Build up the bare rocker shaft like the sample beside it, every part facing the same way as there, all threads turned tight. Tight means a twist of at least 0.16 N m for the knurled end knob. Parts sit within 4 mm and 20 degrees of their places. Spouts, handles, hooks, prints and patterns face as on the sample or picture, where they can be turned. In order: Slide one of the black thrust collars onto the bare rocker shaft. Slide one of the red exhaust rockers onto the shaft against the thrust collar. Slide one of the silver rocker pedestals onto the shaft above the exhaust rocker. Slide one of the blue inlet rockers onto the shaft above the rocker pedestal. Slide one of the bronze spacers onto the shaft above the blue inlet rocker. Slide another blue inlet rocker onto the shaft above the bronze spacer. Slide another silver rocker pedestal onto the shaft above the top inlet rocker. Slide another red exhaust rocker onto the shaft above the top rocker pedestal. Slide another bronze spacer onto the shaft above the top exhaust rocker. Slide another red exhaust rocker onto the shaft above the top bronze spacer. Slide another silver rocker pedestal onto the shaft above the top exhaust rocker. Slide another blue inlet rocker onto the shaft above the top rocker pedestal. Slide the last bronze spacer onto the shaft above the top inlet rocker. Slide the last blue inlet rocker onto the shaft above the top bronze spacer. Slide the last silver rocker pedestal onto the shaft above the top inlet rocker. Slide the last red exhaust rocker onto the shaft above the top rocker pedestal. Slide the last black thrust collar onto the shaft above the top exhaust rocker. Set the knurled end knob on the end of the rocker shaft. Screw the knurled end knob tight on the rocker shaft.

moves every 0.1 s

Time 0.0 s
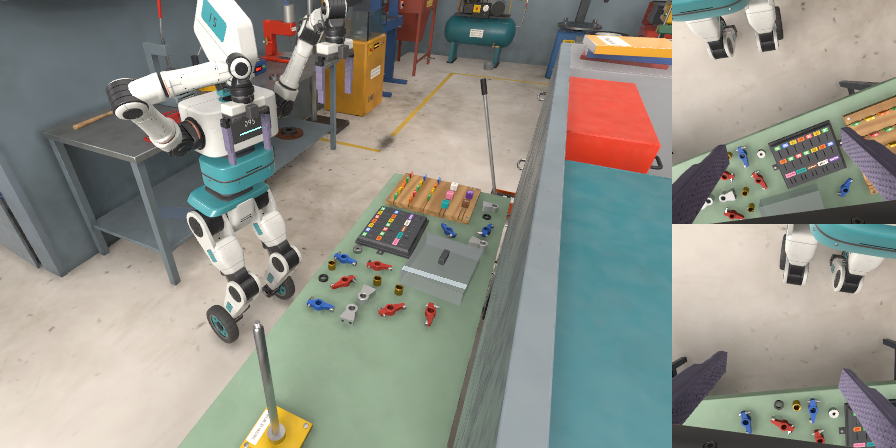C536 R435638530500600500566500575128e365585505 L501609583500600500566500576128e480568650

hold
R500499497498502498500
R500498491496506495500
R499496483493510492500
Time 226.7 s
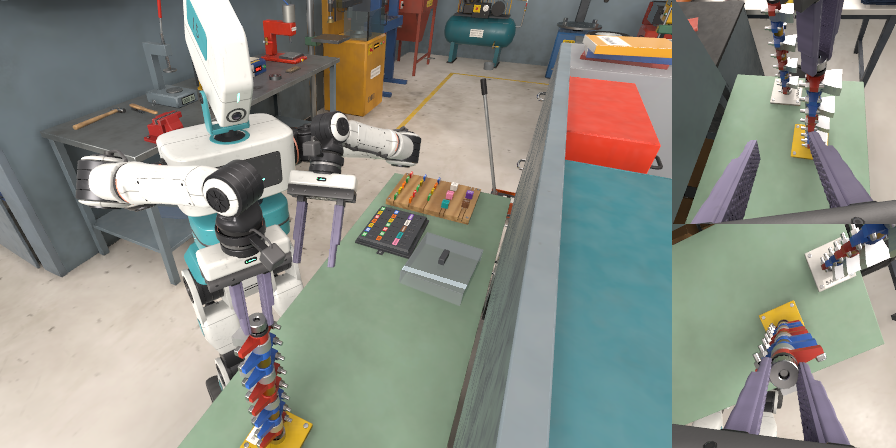C536 R465636360500600500409500458029e401585396 L488628390487576437402501520056e543611481

R500500499500553500500
R500500499500553500500
R500500499500553500500
R500500499500554500500e501493505
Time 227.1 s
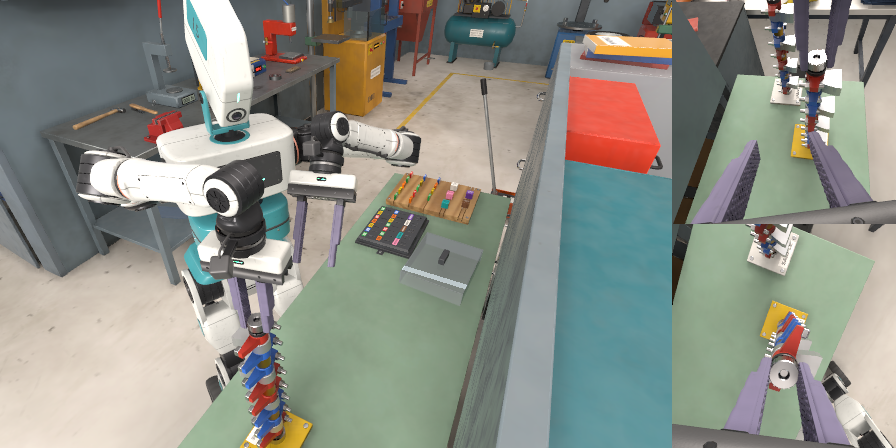C536 R465636360500600500406500535029e402584397 L488628390487576437402501520056e543611481

R500500499500554500500
R500500499500553500500
R500500499500553500500
R499500499500553500500
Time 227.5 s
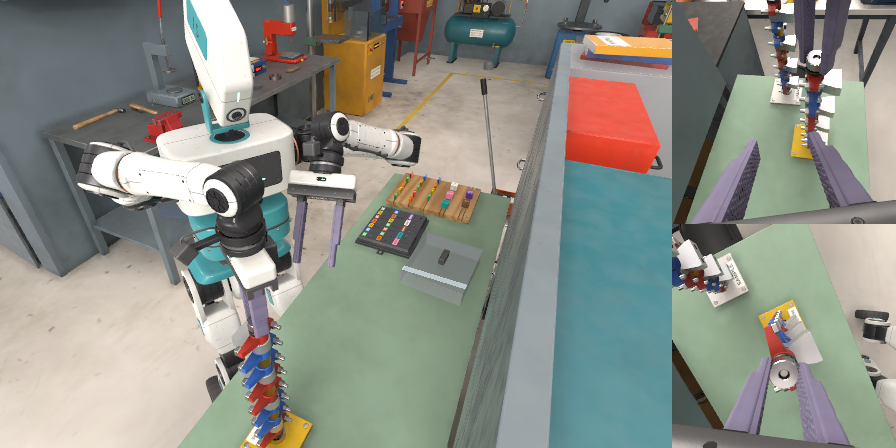C536 R465636360500600500460500592029e403581399 L488628390487576437402501520056e543610481

R499500500500553500500
R499500500500550500518
R499500500500531500500
R499500500500511500500
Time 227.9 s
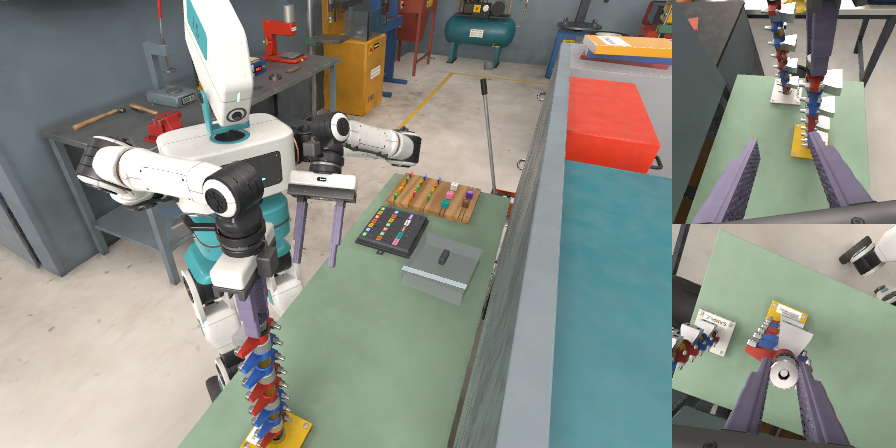C536 R465636360500600500525500597029e403580400 L488628390487576437402501520056e543610481

hold
R500500500
hold
hold
hold
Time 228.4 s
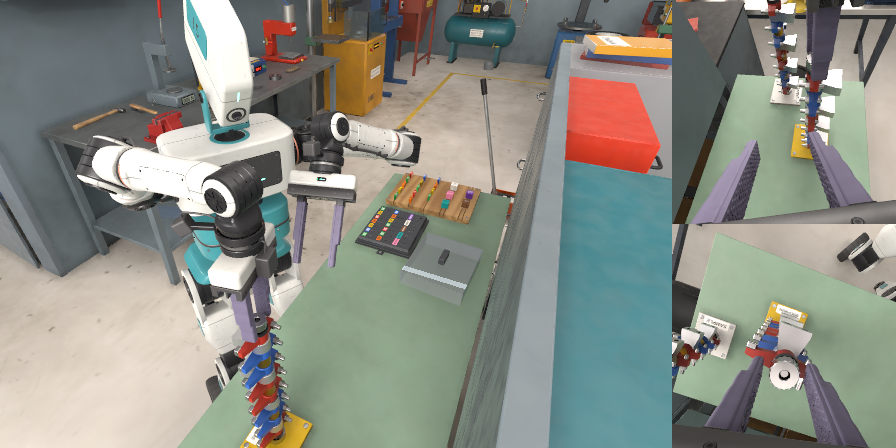C536 R465636360500600500527500596047e403580400 L488628390487576437402501520056e543610481

R500500500500478500500
R500500500500456500500
R500500500500448500500e499503498
R500500500500447500500
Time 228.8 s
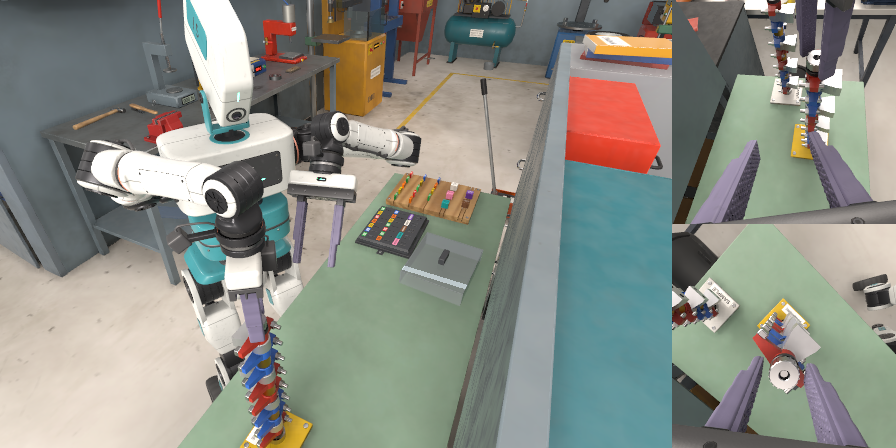C536 R465636359500600500476500597047e403581399 L488628390487576437402501520056e543611481

R500500500500447500500
R500500499500447500500
R500500500500447500500
R500500500500447500500
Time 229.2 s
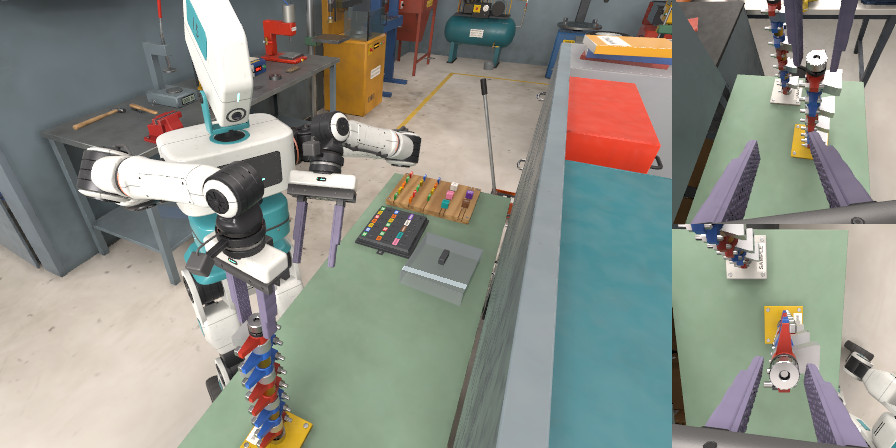C536 R465636360500600500413499550047e402583398 L488628390487576437402501520056e543610481

R500500500500447499500
R500500500500448499500
R499500500500448500500
R500500500500447500500e500502499
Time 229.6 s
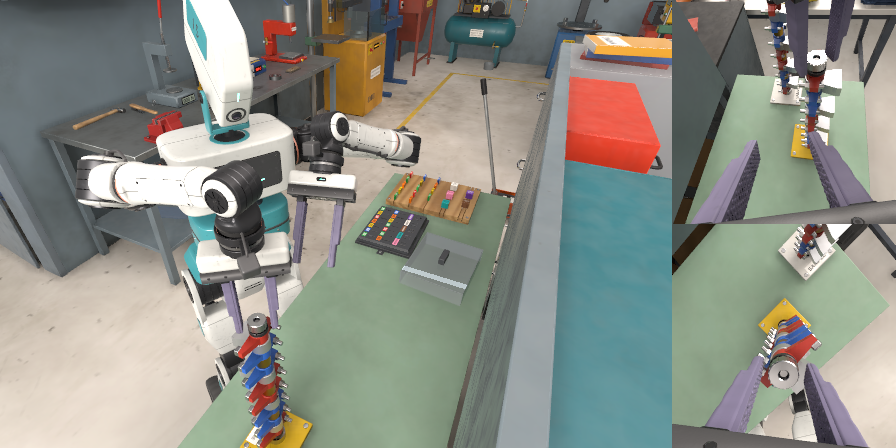C536 R465636360500600500404500474047e401585396 L488628390487576437402501520056e543610481

R501500500500447500500
R500500500500447500500
R500501500500447500500
R500500500500447500500
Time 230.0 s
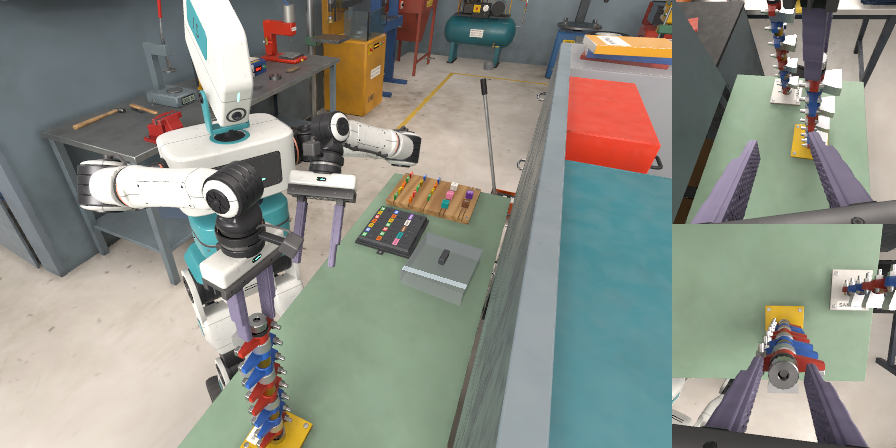C536 R465636359500600500452500412047e401587395 L488628390487576437402501520056e543610481

R500500500500447500500
R500500500500447500500
R500500500500447500500
R500500500500447500500
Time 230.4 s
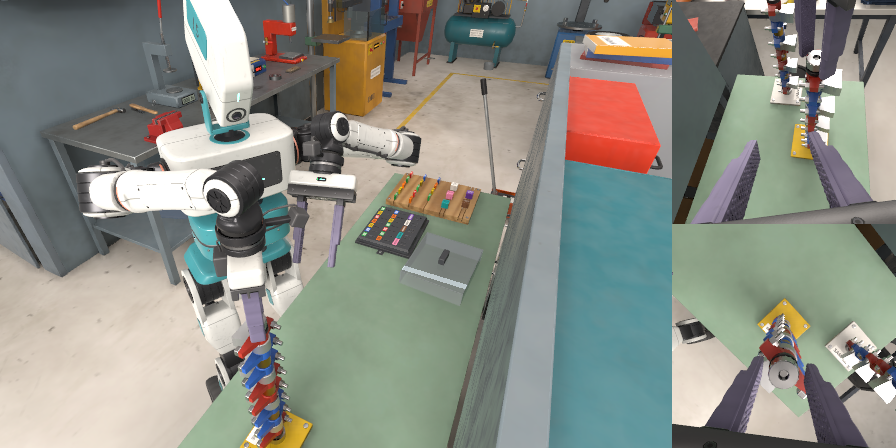C536 R465636359500600500529500404047e401589394 L488628390487576437402501520056e543610481

R500500500500448500500
R500500500500448500500e500501500
R500500500500447500500
R500500500500450500500
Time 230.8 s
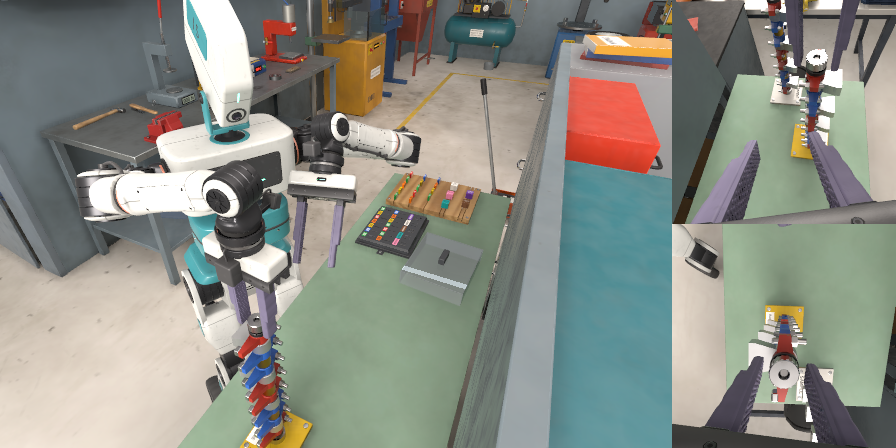C536 R465636359500600500588500453047e401590393 L488628390487576437402501520056e543611481

R500500500500469500500
hold
hold
R500500500500500500460
R500500500500500500460
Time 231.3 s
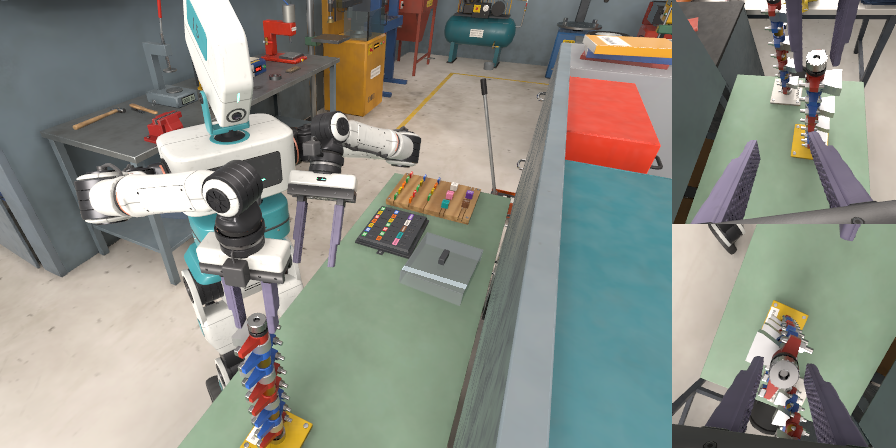C536 R465636359500600500598500479047e401591393 L488628390487576437402501520056e543611481

R500500500500500500460
hold
R500500500500500500468
hold
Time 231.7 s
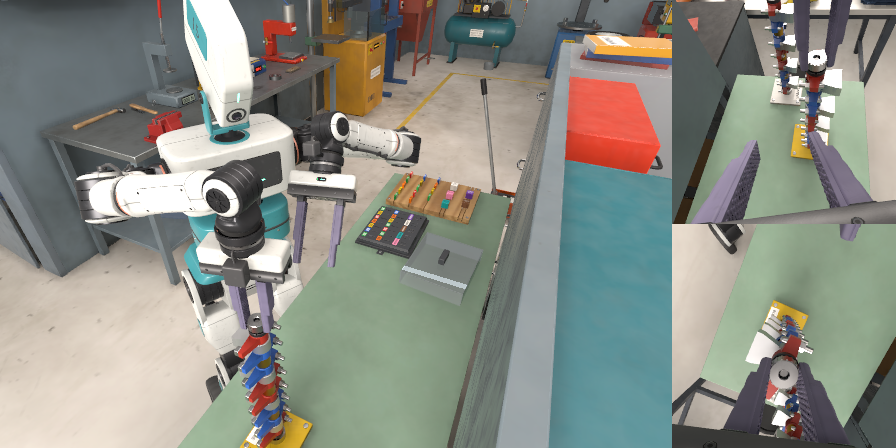C536 R465636359500600500598500479029e401591393 L488628390487576437402501520056e543611481

hold
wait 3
R500500500500522500500
R500500500500545500500
R500501500500553500500
